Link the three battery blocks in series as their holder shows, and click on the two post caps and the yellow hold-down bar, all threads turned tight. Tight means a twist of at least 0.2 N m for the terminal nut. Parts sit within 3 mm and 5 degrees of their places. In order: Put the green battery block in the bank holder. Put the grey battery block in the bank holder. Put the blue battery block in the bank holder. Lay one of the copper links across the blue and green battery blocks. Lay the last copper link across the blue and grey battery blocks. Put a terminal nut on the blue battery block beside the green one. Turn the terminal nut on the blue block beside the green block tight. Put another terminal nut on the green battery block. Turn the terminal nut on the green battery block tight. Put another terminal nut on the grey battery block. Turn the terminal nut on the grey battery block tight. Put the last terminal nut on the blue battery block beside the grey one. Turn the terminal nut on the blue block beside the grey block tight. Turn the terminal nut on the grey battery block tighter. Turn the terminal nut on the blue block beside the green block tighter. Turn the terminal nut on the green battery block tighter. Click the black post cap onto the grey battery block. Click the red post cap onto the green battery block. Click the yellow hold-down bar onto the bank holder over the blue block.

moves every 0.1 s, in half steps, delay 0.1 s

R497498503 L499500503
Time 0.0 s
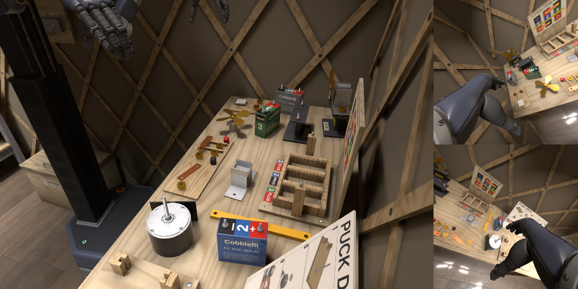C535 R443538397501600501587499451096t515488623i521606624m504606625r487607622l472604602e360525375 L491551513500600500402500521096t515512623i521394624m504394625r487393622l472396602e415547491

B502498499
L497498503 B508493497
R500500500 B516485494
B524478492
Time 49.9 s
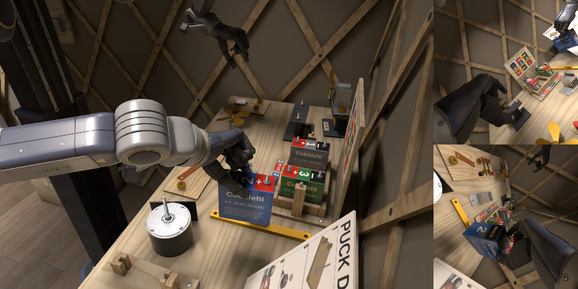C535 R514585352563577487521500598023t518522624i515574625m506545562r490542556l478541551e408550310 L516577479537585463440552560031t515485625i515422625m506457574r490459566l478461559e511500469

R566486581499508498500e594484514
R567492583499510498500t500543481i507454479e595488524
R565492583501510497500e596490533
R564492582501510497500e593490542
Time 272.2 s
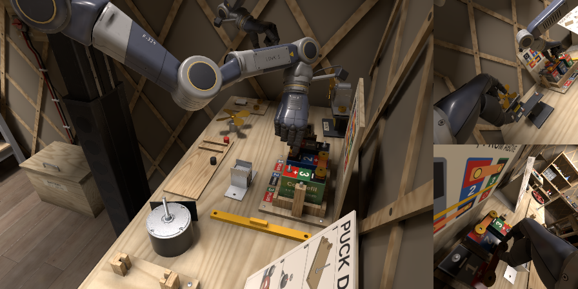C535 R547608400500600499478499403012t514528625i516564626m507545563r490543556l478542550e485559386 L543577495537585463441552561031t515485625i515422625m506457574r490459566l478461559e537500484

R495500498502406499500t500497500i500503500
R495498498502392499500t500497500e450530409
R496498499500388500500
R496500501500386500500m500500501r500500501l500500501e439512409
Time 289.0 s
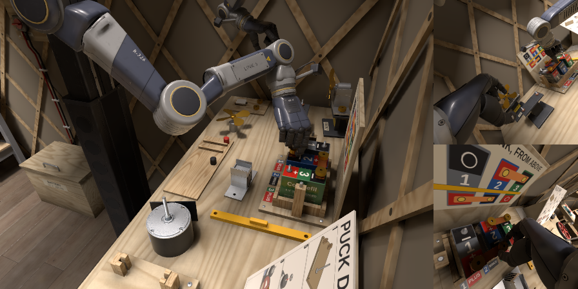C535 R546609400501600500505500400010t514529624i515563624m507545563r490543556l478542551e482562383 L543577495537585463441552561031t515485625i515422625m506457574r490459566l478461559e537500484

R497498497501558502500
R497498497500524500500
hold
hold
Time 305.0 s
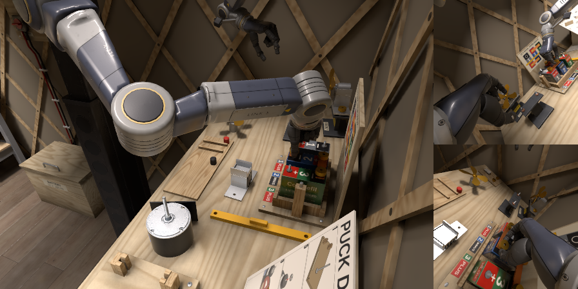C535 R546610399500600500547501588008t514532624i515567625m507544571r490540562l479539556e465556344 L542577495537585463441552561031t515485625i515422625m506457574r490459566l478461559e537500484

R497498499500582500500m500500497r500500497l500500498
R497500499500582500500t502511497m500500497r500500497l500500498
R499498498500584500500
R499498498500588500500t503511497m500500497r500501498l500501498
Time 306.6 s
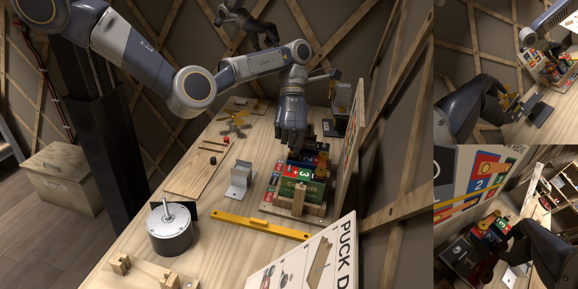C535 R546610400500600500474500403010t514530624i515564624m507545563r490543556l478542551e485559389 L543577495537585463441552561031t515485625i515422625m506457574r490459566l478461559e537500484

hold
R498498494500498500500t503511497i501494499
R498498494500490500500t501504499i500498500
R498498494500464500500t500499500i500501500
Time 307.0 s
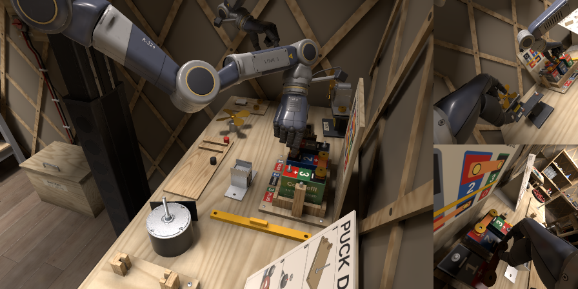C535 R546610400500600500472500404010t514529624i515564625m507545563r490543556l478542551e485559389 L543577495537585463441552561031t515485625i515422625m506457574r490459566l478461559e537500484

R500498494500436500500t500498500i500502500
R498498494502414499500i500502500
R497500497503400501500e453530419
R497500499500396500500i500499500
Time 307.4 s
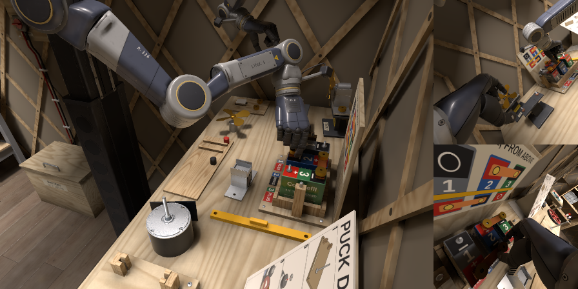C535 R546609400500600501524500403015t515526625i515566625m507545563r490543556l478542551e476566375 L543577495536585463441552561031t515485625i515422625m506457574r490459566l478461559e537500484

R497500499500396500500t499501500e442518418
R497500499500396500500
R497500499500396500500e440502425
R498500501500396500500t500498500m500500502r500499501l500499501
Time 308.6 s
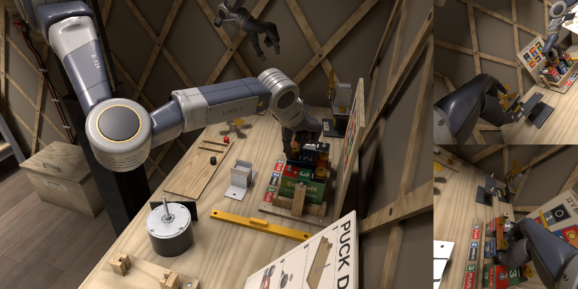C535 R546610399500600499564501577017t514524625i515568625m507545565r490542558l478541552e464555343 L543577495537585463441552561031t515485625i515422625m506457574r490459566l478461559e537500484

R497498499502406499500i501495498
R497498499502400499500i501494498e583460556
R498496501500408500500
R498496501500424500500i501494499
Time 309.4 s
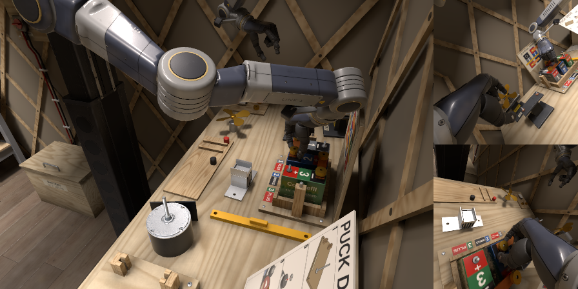C535 R546609400500600500468500595016t514524625i515565624m507545565r490542558l478541552e485545360 L543577495537585463441552561031t515485625i515422625m506457574r490459566l478461559e538500484

hold
Rt501504500i500500501m500499506r500499505l500498504
Rt501507500i500503501m499499510r500498508l501498507
Rt501507500r500499507
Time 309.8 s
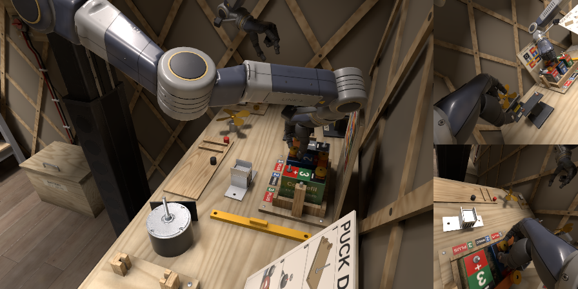C535 R546609400500600500468500595014t514526625i515567625m507544568r490541561l478540555e485545360 L543577495537585463441552561031t515485625i515422625m506457574r490459566l478461559e538500484

R496500499500504500500t501506500i500502500
Rt500506500
R496498501500508500500t500503499i500497500
R496498501500518500500t501507497i501492498m500500498r500500499l500500499
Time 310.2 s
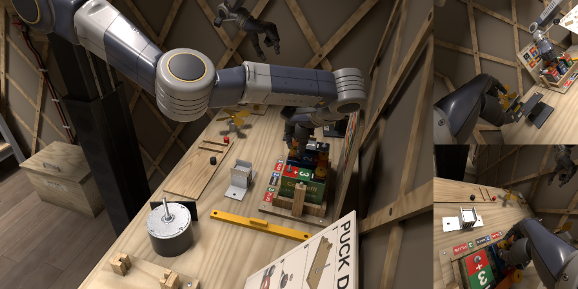C535 R546609399500600500471500596010t515532625i515570625m506543574r490540566l479539559e484545359 L543577495537585463441552561031t515485625i515422625m506457574r490459566l478461559e538500484

R496500501500540500500t501512496i501488497m500500497r500500497l500500497
R497500499499564498500t502514496i501488497m500500497e447526444
R497498497499582498500t502514496i501490498m500500497r500500497l501500497
R497498497500592500500m500500497r500500497
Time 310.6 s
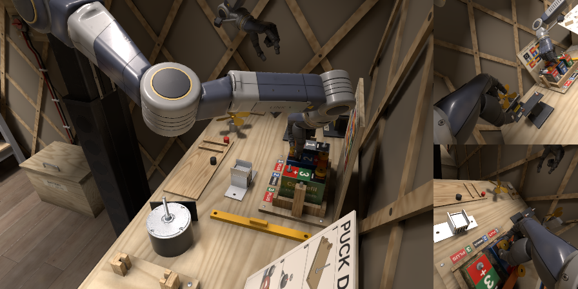C535 R546610399500600499508501600007t515533624i516567625m506544571r490540563l479539556e473551348 L543577495536585463441552561031t515485625i515422625m506457574r490459566l478461559e537500484

R497498499502594499500i501489497m500500497l501501498e436524456
R498498501502588499500t501512497i501488497m500500497r500500497l500500498e445530477
R498498501502582499500
R500498500500582500500t501512496m500500497r500501497l500500498e468532507
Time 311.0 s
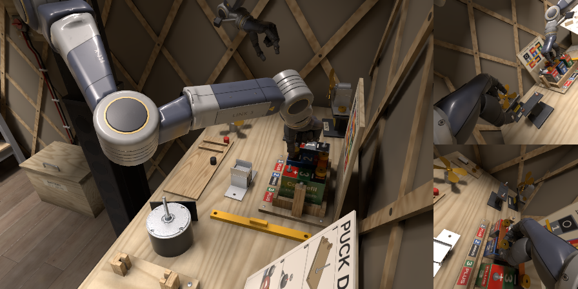C535 R546610400500600500569500573007t515533624i515567625m506544568r490540560l479540554e461558342 L543577495537585463441552561031t515485625i515422625m506457574r490459566l478461559e537500484

R500498500500582500500
R499498498500584500500m500500497
R501498497500590500500m500501498r499501498l500501499
R501498497498598501500
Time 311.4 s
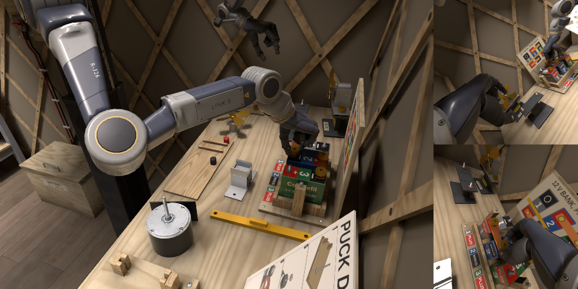C535 R546610400499600501598500518008t515532624i515567625m506544564r490541558l479540552e457567349 L543577495537585463441552561031t515485625i515422625m506457574r490459566l478461559e537500484

R501498496497606499500e539522565
R501498496497612499500i501490497m500501499r500502499l500501499
R501498496498614501500
R500498494498612501500e573482583
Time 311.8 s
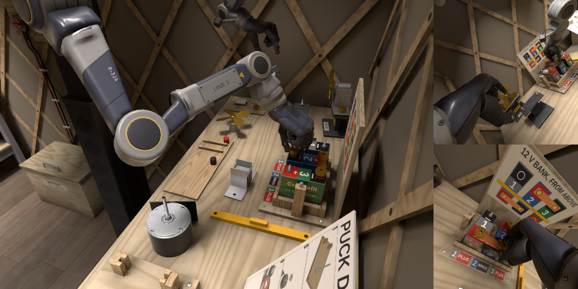C535 R546610400500600501581501441009t515531625i516565625m506545563r490543556l478541551e468570365 L543577495537585463441552561031t515485625i515422625m506457574r490459566l478461559e537500484

R500498494498612501500
R498498494498614501500i501493498e570458581
R498496494498602501500
R498496494500584500500
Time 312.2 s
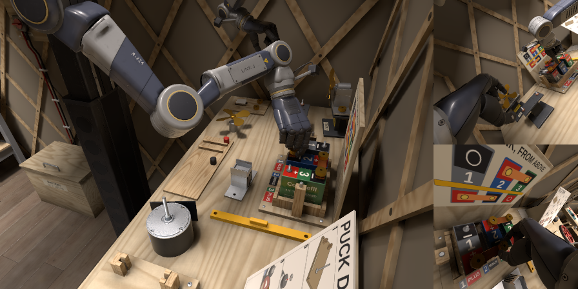C535 R546610400501600500510500401010t514530625i516564624m506545563r490543556l478542551e482563382 L543577495537585463441552561031t515485625i515422625m506457574r490459566l478461559e537500484

R496496495501554502500
hold
R496496495500504500500
Rt504515496
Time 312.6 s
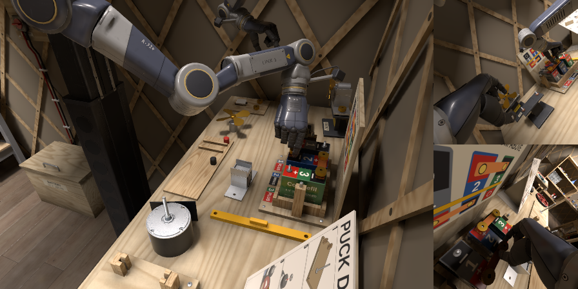C535 R546610400500600500478500402010t513530625i516565624m506545563r490543556l478542551e485560388 L543577495537585463441552561031t515485625i515422625m506457574r490459566l478461559e537500484

hold
R496498495501508502500
R496498495501520502500
R496496495500518500500
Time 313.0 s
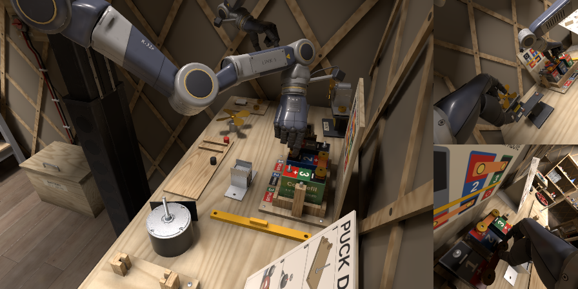C535 R546610400500600500473501404010t514530625i516565624m506545563r490543556l478542551e485559389 L543577495537585463441552561031t515485625i515422625m506457574r490459566l478461559e537500484

hold
hold
R496498495501498502500t503514496i500494498
R498498494501492502500t501506499i500497500
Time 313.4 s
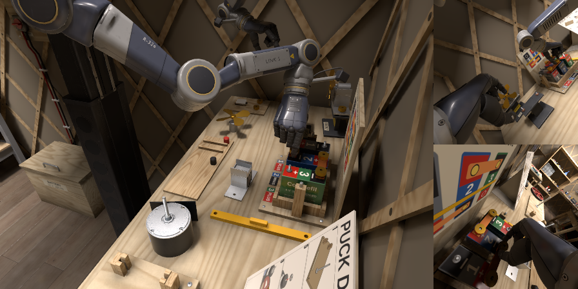C535 R546610400501600500468500405010t514530625i516565624m506545563r490543556l478542551e486559390 L543577495536585463441552561031t515485625i515422625m506457574r490459566l478461559e537500484

R498496494500468500500t500499500i500501500
R496498495500440500500t500498500i500502500
R496500495500418500500t500498500i500503500e467528435
R497500497500408500500i500501500
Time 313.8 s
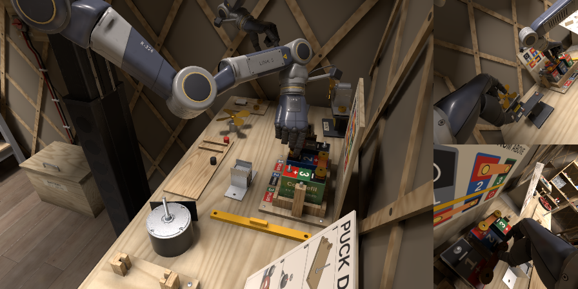C535 R546609400501600500500500400014t515527625i516566625m506545563r490543556l478542551e480564381 L543577495536585463441552561031t515485625i515422625m506457574r490459566l478461559e537500484

R496500499501404502500i500498500
R497500499500402500500t499502499e449520425
R497500499500404500500
R497500499500404500500e445508428
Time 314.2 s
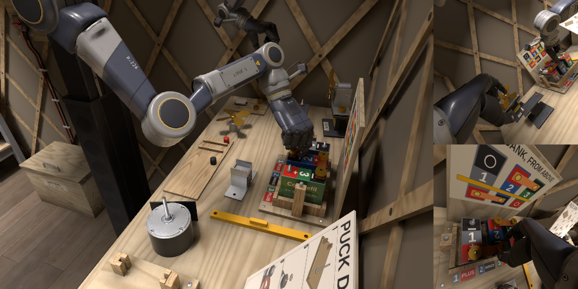C535 R546610400500600500567500426014t514526625i515565625m506545563r490543556l478542551e469568364 L543577495537585463441552561031t515485625i515422625m506457574r490459566l478461559e538500484

R497498499500404500500
R497498499500406500500t500502500e454490435
R497498499502418499500t500501500
R497498499502436499500t500499500
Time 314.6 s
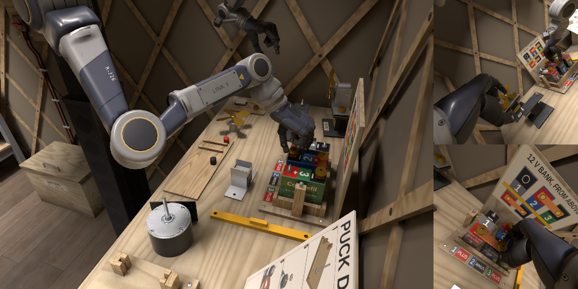C535 R546609400500600499599500488013t514528624i515566625m506545563r490543556l478542551e459567351 L543577495537585463441552561031t515485625i515422625m506457574r490459566l478461559e537500484

R498498501502464499500t500499500e493482475
Ri501498499
R497500499500498500500
R497500499
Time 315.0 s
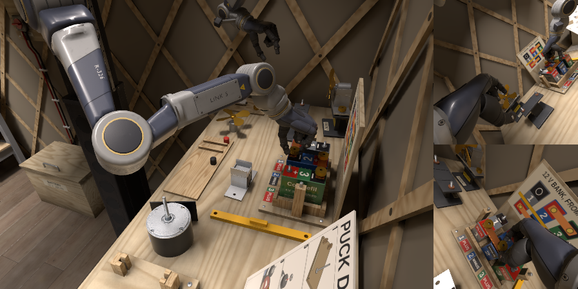C535 R546609400500600500599500511013t514527624i516565624m506545563r490543556l478542551e458565348 L543577495537585463441552561031t515485625i515422625m506457574r490459566l478461559e538500484

hold
Rt501505500i499504501m500498512r500497510l501497509
R496498501t501506500
R496498501500502500500i499504501r500498508
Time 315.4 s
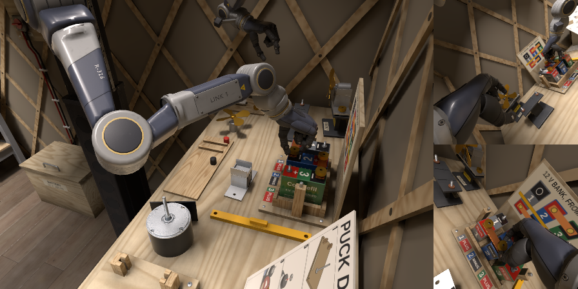C535 R546609400500600500599500511011t514529625i515569625m506543572r490540563l479539557e458565348 L543577495537585463441552561031t515485625i515422625m506457574r490459566l478461559e538500484

Rt501503499i500498500m500501502
R499500503500504500500t502507498i501492499m500501498r500500499l500501499
R499500503500512500500t502511496i501488497m500500497r500500497l501500497
R498498501500522500500t502512496i501490497m500500497l501500497
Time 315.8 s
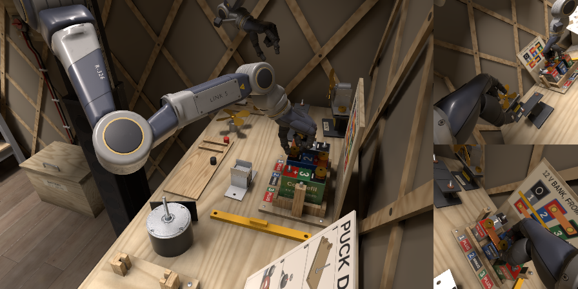C535 R546610400500600500600500506009t514531624i516566625m506544572r490540564l479539558e458565349 L543577495537585463441552561031t515485625i515422625m506457574r490459566l478461559e537500484

R498498501500546500500t502513496i501489497m500500497r500500497l501500497
R499498503499570498500t503512497m500500497r500500497
R499498503499590498500i501490498m500500497l500500498e544512559
R500498500500602500500t505513497m500500497r500500497l500500498
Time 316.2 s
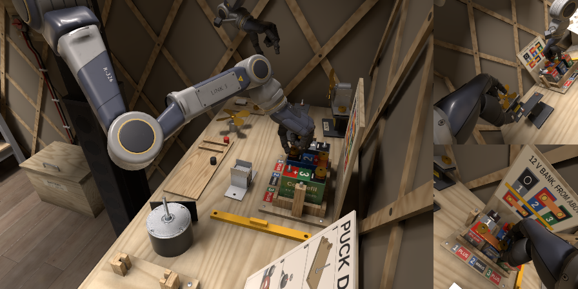C535 R546610400500600501591500459008t511532624i516565625m506544568r490540561l479539555e463569358 L543577495537585463441552561031t515485625i515422625m506457574r490459566l478461559e537500484

R500498500500608500500
R500498500500610500500t508513497m500500497r500501497l500501498e567480585
R501498502498610501500
R503496501498606501500
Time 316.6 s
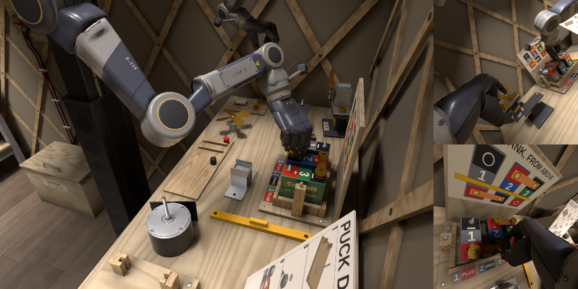C535 R545610400499600501532501405006t509532624i516562624m506544565r490541558l479540552e477566376 L542577495537585463441552561031t515485625i515422625m506457574r490459566l478461559e537500484

R503496503499592498500t511512497i501494498m500501498r500501499l500501499
R505496502499574498500t513511497
R504496501499542498500l500501499
R508494497499514498500t509510498i501492498r499501499l500501499
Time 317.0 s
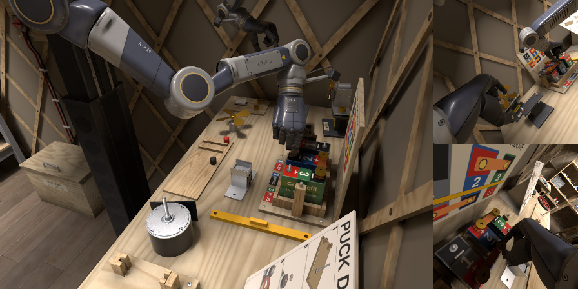C535 R544610400499600500479500402001t508537622i516561624m506545563r490542557l478541551e484561388 L542577495537585463441552561031t515485625i515422625m506457574r490459566l478461559e537500484

R509494497
Rr500501499
Rt509509498
Rt509504500i501495499m500500502r500500502l500499501
R508496497501492497500t509495501i500502500m500500504r500498506l501498506
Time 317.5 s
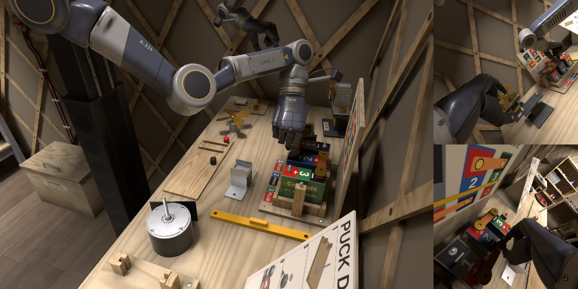C535 R545610400499600500478500402001t506537622i516562625m507545563r490542556l478541551e484561388 L542577495537585463441552561031t515485625i515422625m506457574r490459566l478461559e537500484

R509496497501462497500t509489502i500506501m500498508l501498505e489510468
R509496497501430497500t509488502i499506501m500499509r500499507e474522443
R502498495499406498500t507493501i499504501l500500502e457530426
R495498498499394498500t503497500i500502500r500499503
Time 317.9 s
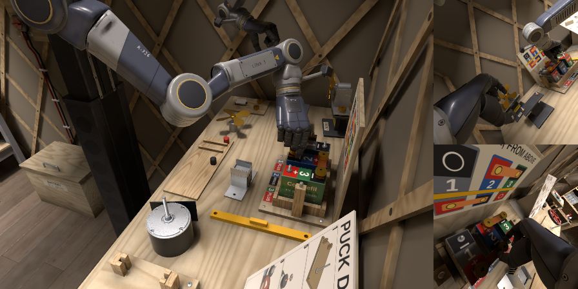C535 R547609400500600500526500403016t515525625i515568626m507543573r490540564l479539556e478565377 L543577495536585463441552561031t515485625i515422625m506457574r490459566l478461559e538500484

R494498500500388500500t500500499i500500499m500500502r500500502l500500502e438526413
R496498501500388500500t499501500
R498500501500388500500i500499500l500500502e438506418
R498500501500390500500t499501500
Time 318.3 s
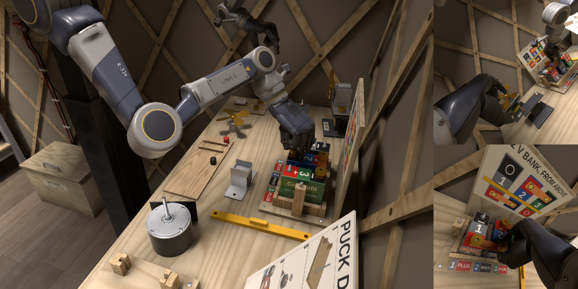C535 R546610400500600500590500456016t516525624i515568625m507543575r490540566l478539558e464569359 L542577495537585463441552561031t515485625i515422625m506457574r490459566l478461559e538500484

R499498498501406497500e459482436
R499498498501426497500
R499498496500458500500
R497498497500486500500l501500500
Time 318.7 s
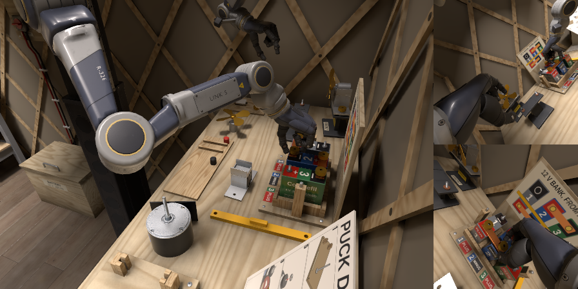C535 R546609400500600500600500510015t515526624i515568625m507543575r490540566l478539559e458565349 L543577495537585463441552561031t515485625i515422625m506457574r490459566l478461559e538500484

R498498501
hold
hold
hold
hold
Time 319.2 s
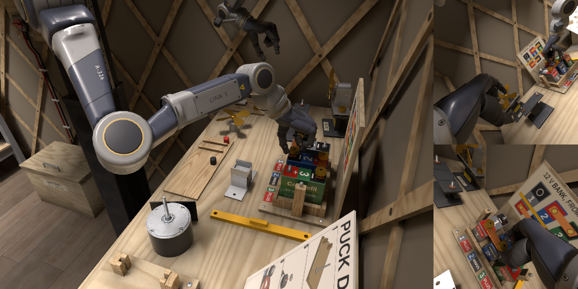C535 R546609400501600500599500511015t515526624i515568625m507543575r490540566l479539559e458565349 L543577495537585463441552561031t515485625i515422625m506457574r490459566l478461559e538500484

R497500499
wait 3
Rt500504500i500495500
hold
R497498499500502500500t500504500i500495500
R497498499500506500500t500501500i500498499
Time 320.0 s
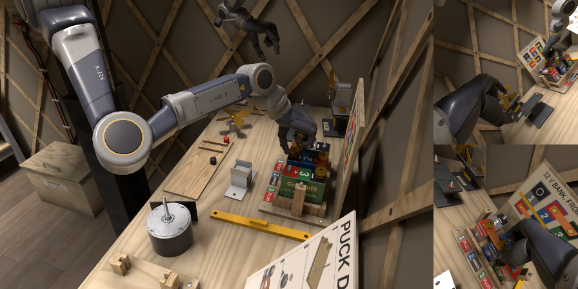C535 R546610400500600500599500511011t515528624i515565626m507543575r490540566l479539559e458566349 L543577495537585463441552561031t515485625i515422625m506457574r490459566l478461559e538500484

R498498501500512500500t501505499i501493498m500500498r500500498l500500499
R498498501500522500500t501510497i502489496m500500497r500500497l500500497
R496500501500544500500t501513496i502488496m500500497
R496498501502568499500i501488497m500500497r500500497l501500498e525516542
